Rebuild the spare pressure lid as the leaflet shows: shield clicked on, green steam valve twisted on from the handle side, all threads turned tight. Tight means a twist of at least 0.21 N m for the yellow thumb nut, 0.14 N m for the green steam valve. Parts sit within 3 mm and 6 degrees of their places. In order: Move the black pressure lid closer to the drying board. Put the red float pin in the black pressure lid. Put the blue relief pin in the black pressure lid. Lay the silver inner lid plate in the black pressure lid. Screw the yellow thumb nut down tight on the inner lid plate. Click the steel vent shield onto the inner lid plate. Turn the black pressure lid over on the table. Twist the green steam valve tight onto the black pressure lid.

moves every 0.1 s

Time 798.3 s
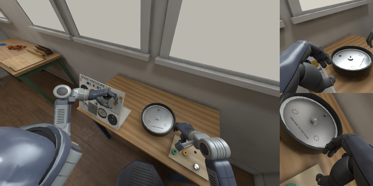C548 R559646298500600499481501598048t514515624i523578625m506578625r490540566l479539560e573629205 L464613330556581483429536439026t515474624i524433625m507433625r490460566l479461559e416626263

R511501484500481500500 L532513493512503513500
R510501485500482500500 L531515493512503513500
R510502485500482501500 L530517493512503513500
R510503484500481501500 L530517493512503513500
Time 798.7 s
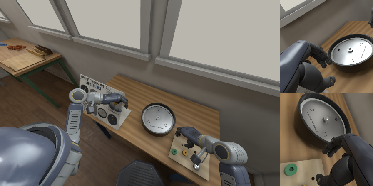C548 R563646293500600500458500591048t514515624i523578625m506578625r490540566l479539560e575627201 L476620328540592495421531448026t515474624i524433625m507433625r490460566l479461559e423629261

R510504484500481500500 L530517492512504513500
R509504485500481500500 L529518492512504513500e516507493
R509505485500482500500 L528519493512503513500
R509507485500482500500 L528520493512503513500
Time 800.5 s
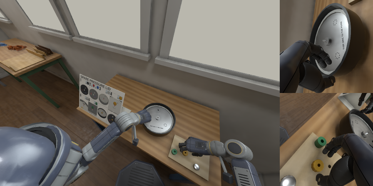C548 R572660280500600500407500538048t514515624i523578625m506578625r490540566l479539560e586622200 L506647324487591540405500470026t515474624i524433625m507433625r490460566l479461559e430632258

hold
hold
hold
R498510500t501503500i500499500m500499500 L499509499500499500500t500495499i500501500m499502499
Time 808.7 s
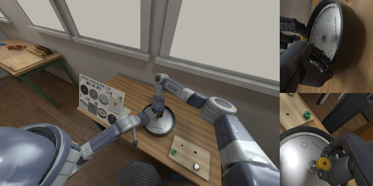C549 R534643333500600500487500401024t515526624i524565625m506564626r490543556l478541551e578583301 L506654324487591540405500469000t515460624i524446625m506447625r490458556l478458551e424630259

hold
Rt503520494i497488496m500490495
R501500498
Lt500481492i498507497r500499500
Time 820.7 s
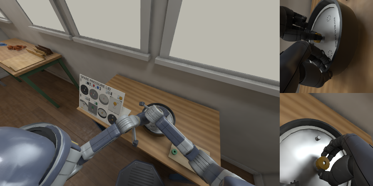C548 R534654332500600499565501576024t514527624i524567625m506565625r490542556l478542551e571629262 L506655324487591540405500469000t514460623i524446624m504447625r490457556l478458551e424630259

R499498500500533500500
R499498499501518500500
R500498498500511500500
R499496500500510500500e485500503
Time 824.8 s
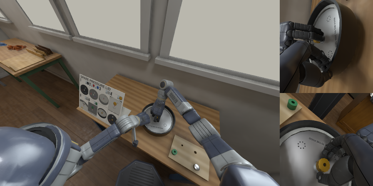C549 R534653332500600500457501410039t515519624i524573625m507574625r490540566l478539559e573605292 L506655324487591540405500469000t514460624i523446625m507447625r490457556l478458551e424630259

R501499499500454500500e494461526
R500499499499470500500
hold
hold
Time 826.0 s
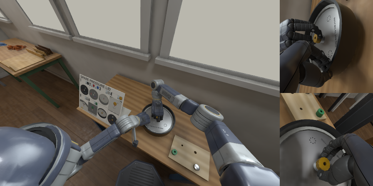C549 R534654333500600500506500400026t514525625i524565626m507566626r490540566l478539559e572593299 L506655324487591540405500469000t514460624i523446625m507447625r490457556l478458551e424630259

R500500500500511500500t502517495i498497498m499496497 Lt501482492m499509495
R500500499500528500500i499493498m499493497r500500497l501501497
R500500498500544500500t502517495i499490497m500491497r500500497
R500499498500551500500i499489497r500500497l501500498e532521476
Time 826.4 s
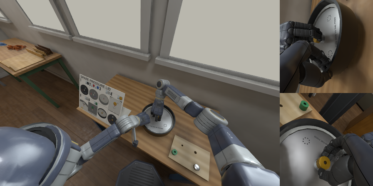C549 R534654333500600500465500406024t515528624i524567625m506567624r490540563l479540556e578597295 L506655324487591540405500469000t514460623i523446625m507447625r490457556l478458551e424630259

R500499498500553500500i499490498r500500497l500500498
R500499498500553500500m500492498r500500497l500500498
R500499498500553500500l500500498
R500499499500553500500r500501497l500501498
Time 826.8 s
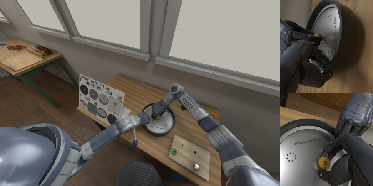C549 R534654333501600500408501461024t514527624i524566625m506566624r490540559l479540554e590609279 L505654324487591540405500469000t514460623i523446625m507447625r490457556l478458551e424630259

R500500499500552500500
R500500499501552500500
R499499499500553500500r500501499l500501499
R499499499500553500500
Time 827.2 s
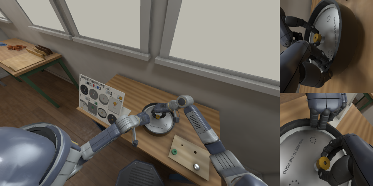C548 R534654333501600500405501530024t514527624i524566625m506566625r490541557l479541552e590623259 L505654324487591540405500469000t514460623i523446625m507447625r490457556l478458551e424630259

R499500499500552500500
R499499499500552500500t503518495r499501499l500501499
R499499499500553499500
R499500499500553499500
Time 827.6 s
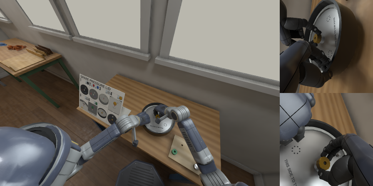C548 R534654333500600500456500590024t514527624i524566625m506566625r490542557l478542551e577632246 L506654324487591540405500469000t515460623i523446625m507447625r490457556l478458551e424630259

R499500499499553499500e486501511
R500500499499553499500
R500500499500553499500
R500499499500553499500
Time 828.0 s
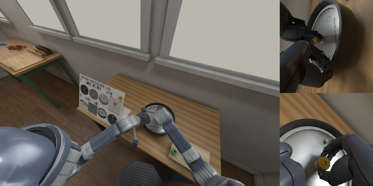C548 R534654333499600500544501590024t514527624i524566625m506566625r490542556l478542551e571632254 L506655324487591540405500469000t515460623i523446625m507447625r490457556l478458551e424630259

R500499500499550499500e484485546
R500499499499535499500
R500498499500519499500
R500499499499512499500
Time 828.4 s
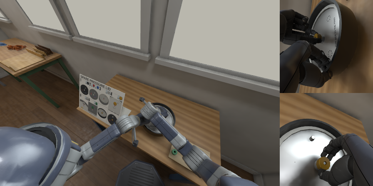C549 R534654333499600500582500557024t514527624i524566625m506566625r490542556l478542551e565628266 L506655324487591540405500469000t515460623i523446625m507447625r490457556l478458551e425630259

R500499499499511500500 L500499498500500500500
R499498499500511500500
R499497500500511500500e477503497
R500498500500510500500e466508487
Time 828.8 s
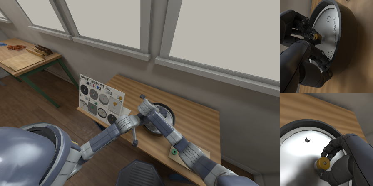C549 R533654333499600500592501539024t514527624i524566625m506566625r490542556l478542551e559627268 L505655324487591540405500469000t515460623i523446625m507447625r490457556l478458551e424630259

R501499498500510500500e468505489
R501498498500511500500e472502493
R501499498500510500500e476500495 Lt502482493i499507497
hold
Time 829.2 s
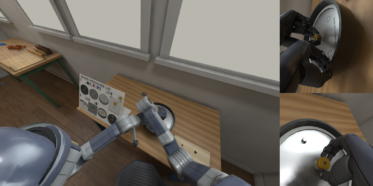C549 R534654333499600500597501525024t514527624i524566625m506566625r490542556l478542551e547629264 L506654324487591540405500469000t515460623i523446625m507447625r490457556l478458551e424630259

hold
hold
hold
hold
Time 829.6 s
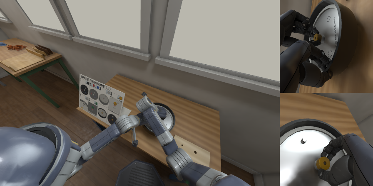C548 R534654333499600500597501524024t514527624i524566625m506566625r490542556l478542551e546629264 L506655324487591540405500469000t515460624i523446625m507447625r490457556l478458551e424630259

R502498499
hold
hold
R501498499500499500500t503516496m500494498r500501500
R501498499500495500500t502507499i499496499m500497499
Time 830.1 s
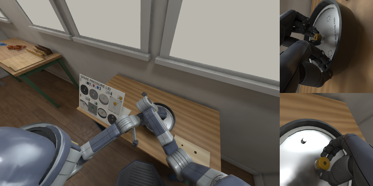C549 R534654333500600499597501526024t514527624i524566625m506566625r490543556l478542551e546629263 L506654324487591540405500469000t515460624i523445625m507447625r490457556l478458551e424630259

R501499499500477500500t500499500i500501500m500501500r500499500
R501499499500458500500t499499500i500502500m500502500r500499500
R500499498500450500500t499498499i500503500m500504500
R500499498500448500500t499497500i500504500m500504500
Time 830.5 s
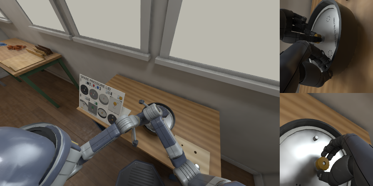C548 R534653333500600499563501577030t514524624i524569625m506569625r490542556l478542551e553633253 L506655324487591540405500469000t515460624i523445625m507447625r490457556l478458551e424630259

R500500499501448500500t500495500i500505500m500505500r500499502l500499501
R500500499501448501500t500496500i500504500m500504500r500499506l501497503
R500500498500448501500r500499506l501498506
R500500499500449500500l500499504
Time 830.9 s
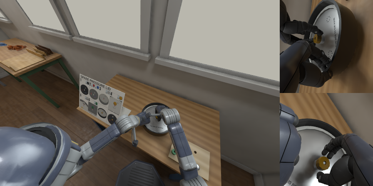C548 R534653333500600499489501599038t514520624i524573625m506573625r490541562l479540555e558636241 L506655324487591540405500469000t515460624i523445625m507447625r490457556l478458551e424630259

R501500499500449500500t501500500r500500502l500500502
R501500499500448501500r500500502l500500502
R500500499501448501500r500500502
R500499499501448500500r500500502
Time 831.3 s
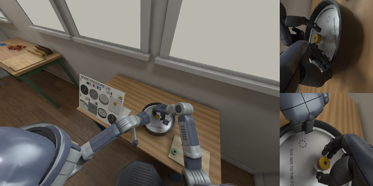C548 R534654333501600500422500563039t515520624i524573625m506573625r490541564l478540557e560635248 L506655324487591540405500469000t515460624i523445625m507447625r490457556l478458551e424630259

R500499499500448500500r500500502l500500502
R500499499500448500500
R501500499500448500500
R500500499500448500500l501499501
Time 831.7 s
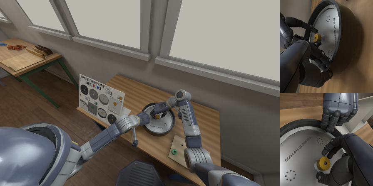C548 R534654333501600500401501488039t515520624i524573625m506573625r490540566l478540559e566628266 L506655324487591540405500469000t515460624i523445625m507447625r490457556l478458551e424630259

R500499499500448500500
R500499499500449500500
R499499499500454500500e506470535
R499499499500458500500e513467532
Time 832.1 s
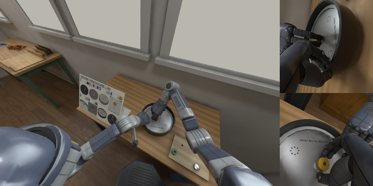C549 R533653333500600501429501429039t515520624i524573625m506573625r490540566l479539560e568615283 L506655324487591540405500469000t515460624i523445625m507447625r490457556l478458551e424630259

R501499498500459500500e514462531
R501500498500456500500e508458531
R502500499500460500500e500463526
R501500499499478500500
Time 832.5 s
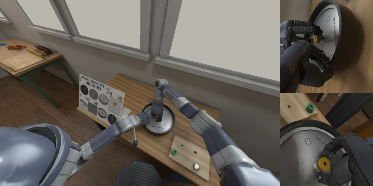C549 R534653333501600501489501401039t515520624i524573625m506573625r490540566l479539560e572599296 L506654324487591540405500469000t515460624i523445625m507447625r490457556l478458551e424630259

hold
hold
hold
hold
hold
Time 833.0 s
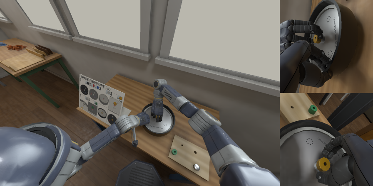C549 R534653333500600500490500400039t515520624i524573625m506573625r490540566l479539560e571598296 L505655324487591540405500469000t515460624i523445625m507447625r490457556l478458551e424630259

R499500499
hold
hold
hold
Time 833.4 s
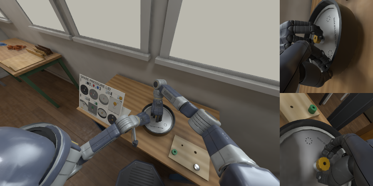C549 R534654333500600500490500400039t515520624i524573625m506573625r490540566l479539560e571598296 L506655324487591540405500469000t515460624i523445625m507447625r490457556l478458551e424630259

R501500499501501501500t500506500i500494500m500494500
R501500499501502501500t500511500i500489500m500489500e505496501
R500500499500503500500t500511500e504494503
R500499499500503500500t500503500i499499500m500499500e503495502
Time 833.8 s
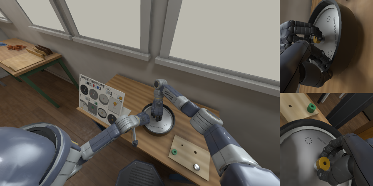C549 R534654333500600500487500401026t515525625i525566626m506566626r490540566l479539560e572597297 L505654324487591540405500469000t515460624i523445625m507447625r490457556l478458551e424630259

R501499499500506500500t501510497i498497498m500498498r500500498l500501498
R501500499500511500500t502518494i498494497m499495496r500500497l501500497
R500500499500527500500i499492497m499492496
R500499498500543500500t502518495i499490498m500490497r500500497l501500497
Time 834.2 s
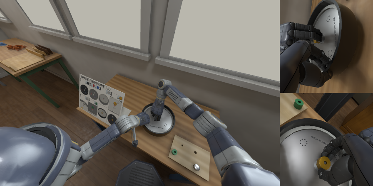C549 R534654333501600500457501410024t515528624i524567625m506567624r490540563l479539557e576599294 L506655324487591540405500469000t515460624i523445625m507447625r490457556l478458551e424630259

R500499498500550500500i499489498m500491498r500500497
R500499498500551500500l500500498e526527465
R501499498500552500500r500500497l500500498
R500500499500552500500
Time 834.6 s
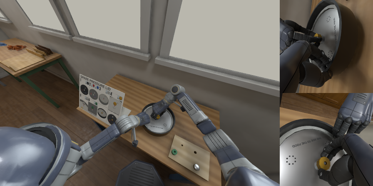C549 R534654333501600500410501457024t514527624i524566625m506566625r490540560l479539555e587611279 L505655324487591540405500469000t515460624i523446625m507447625r490457556l478458551e424630259

R500500499500551500500t503519495r500501497l500501498
R500499499500551500500
R500500499500552500500
R500500499500552500500i498491497r500501498l500501498
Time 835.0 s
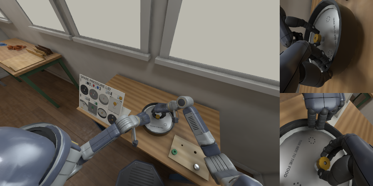C548 R534654333500600500410500544024t515527624i524566625m506566625r490541558l479540553e586625259 L505655324487591540405500469000t515460624i523445625m507447625r490457556l478458551e424630259

R499499499500551500500
R499500499500551499500
R500500499500552499500r499501499l500501499
R500499499500552499500
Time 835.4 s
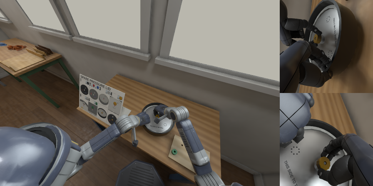C548 R534654333500600499459501591024t515527624i524566625m506566625r490542556l478541551e573633245 L506655324487591540405500469000t515460624i523445625m507447625r490457556l478458551e424630259

R500500499500551499500 Lt500482493m499509496
R500500500500551499500
R500500500500552499500
R500499500500552499500
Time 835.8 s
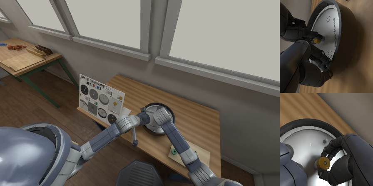C548 R534654333500600500544501590024t515527624i524566625m506566625r490542556l478542550e568633251 L506655324487591540405500469000t515460624i523445625m507447625r490457556l478458551e424630259

R501499500500552500500
R501499500500549500500
R500499499499530499500
R500498499499511499500
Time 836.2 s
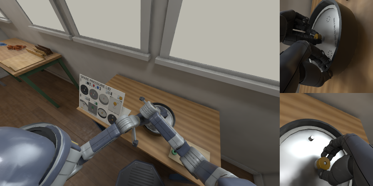C549 R534654333500600500585500553024t515527624i524566625m506566625r490542556l478542550e562629265 L506655324487591540405500469000t515460624i523445625m507447625r490457556l478458551e424630259

hold
hold
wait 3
R501498499
hold
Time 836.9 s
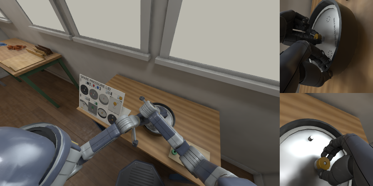C549 R534654333500600500585500552024t515527624i524566625m506566625r490542556l478542550e562628266 L506655324487591540405500469000t515460624i523445625m507447625r490457556l478458551e424630259

hold
R501498499500499500500t501510498i499495499m500496499
R501498499500494500500t500501500i500500501m500499500e506500499
R501498499500477500500t500499500i500502500m500502500
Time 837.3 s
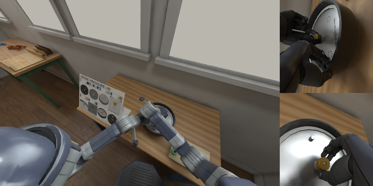C549 R534654333500600499581501559026t515525625i524567626m506566625r490542556l478542550e563629265 L506655324487591540405500469000t515459624i523445625m507447625r490457556l478458551e424630259

R501499499500460500500t500498500i500503500m500503500
R501499499500453500500t499497499i500504499m500504499
R500500498500451500500t499495500i500505500m500506500r500499502l500499501
R499500499501450501500t499495499i500504500r500498506l501498505
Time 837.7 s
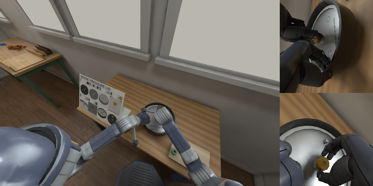C548 R534654333500600498522501598035t515521624i524571625m506572625r490542557l478541551e569633251 L505655324487591540405500469000t515460624i523445625m507447625r490457556l478458551e424630259

R499500499501450501500t500497500r500499505l500499504e507504477
R500500499501451500500l501498506
R501500499500451500500i500501500r500500502
R500500499500451500500t500501500r500500502l501499504
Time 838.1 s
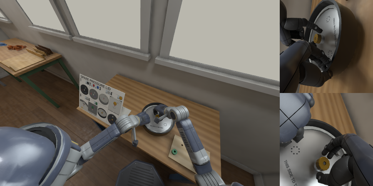C548 R534653334501600500449501586039t515519624i524573625m506573625r490541562l478539557e574633246 L506654324487591540405500469000t515460624i523445625m507447625r490457556l478458551e424630259

R500499499500450500500
R500500499500450501500r500500502
R501500499499451501500r500500502l500500501
R500500498499451500500r500500502
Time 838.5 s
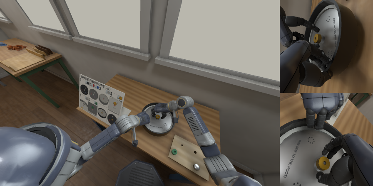C548 R534654334501600500407501537039t515520624i524574625m506573625r490541564l479539559e585626259 L505654324487591540405500469000t515460624i523445625m507447625r490457556l478458551e424630259

R500499499500450500500r500500502
R500499499500450501500
R499499499500451501500
R499499499500451500500e490467543
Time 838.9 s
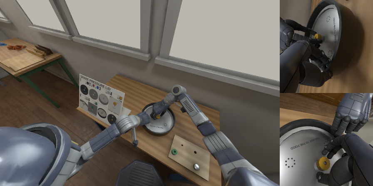C549 R534654333500600500411500454039t515520624i524574625m506573625r490541566l478539559e587613278 L505654324487591540405500469000t515460624i523445625m507447625r490457556l478458551e424630259

R500499499500451500500
R500499499500451500500
R499499499500451500500
R500499499501451500500
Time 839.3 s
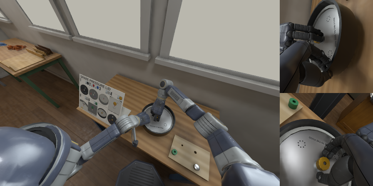C549 R534653333500600500466500406039t515520624i524574625m506573625r490541566l478539559e577600293 L506654324487591540405500469000t515460624i523445625m507447625r490457556l478458551e424630259

R500499499501455500500e479474521
R500500499500472500500
hold
R501500498500499500500 Lt501483493m499510495
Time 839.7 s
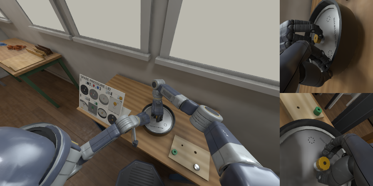C549 R534654333500600500500500400039t515520624i524574625m506573625r490541566l478539559e571594299 L506655324487591540405500469000t515460624i523445625m507447625r490457556l478458551e424630259

hold
Rt500504500i500496500m500496500 Lt502479491i499509497m499512494
R500500499500501500500t500512500i500488500m500488500 Lt503473487i498511495m498514492
R500500499500502500500t500506500i500494500m500494500 Li498512495m498515491
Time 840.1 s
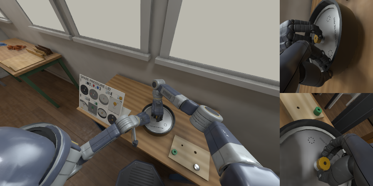C549 R534654333500600500499500400027t515526624i524568626m506568626r490541566l478539559e571594299 L506655324487591540405500469000t516460624i524446625m509447625r490457556l478458551e424630259

R500500499500503500500t501508498i499496499m500496498r500500499l501500499 Lt502472486m496517490
R500500499501504500500t502518494i498493497m500493496r500500497l501500498
R500500499500506500500t503528490i498487496m500487495l501500497 Li497511496m498516491
R500500498500510500500t503528490m500487495r500500497
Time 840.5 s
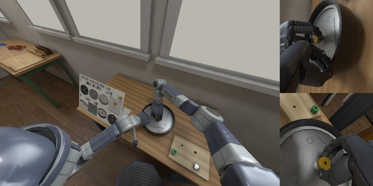C549 R534654333500600500493500400025t515528624i523567625m506567625r490541564l479539558e572594298 L506655324487591540405500469000t516460624i525446625m507448625r490457556l478458551e424630259

R500500498500526500500t503528490i498486496m499486495r500500497l501500497
R500500498500542500500i498486496m499486495e525515484 Lm500513493
R500500498501548501500r500500497l501501498
R500500499501549501500t503526491i499488496m500487495r500501497l500500498
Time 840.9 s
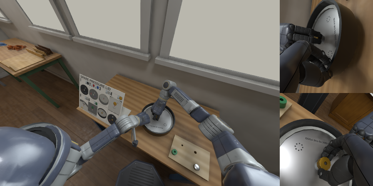C549 R534654333500600501435501424024t515528624i524566625m506567625r490540560l479539555e582601291 L505654324487591540405500469000t515460624i525446625m503448625r490457556l478458551e424630259

R500500499500549500500t503529489i498487496m500486495l500500498e525526465 Lt503471486m502512494
R500500499500550500500t502526491i498488497m500488495r500501497l500500498
R500500499500550500500t502523492i498490497m500489496l500501498
R500500499500549500500t502521493i498491497m500490496r500501498 Lm498515491
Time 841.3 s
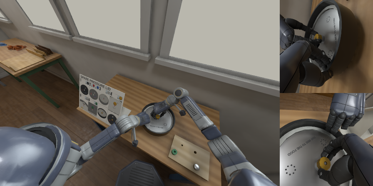C548 R534654333501600500402501480024t515528624i524566625m506567625r490541557l479540552e591614274 L505654324487591540405500469000t516459624i525446625m508447626r490457556l478458551e424630259

R500500499500549500500t502524492i498489497m500488496l500501499e501527458 Lm497516490
R500500499500549500500t502522493i499491497m500489496r500501499l500501499
R500500499500549500500t502520494i499491498m500490497r500501499 L500500499t502472486i496512495m500513493
R500500500500546500500l500501499
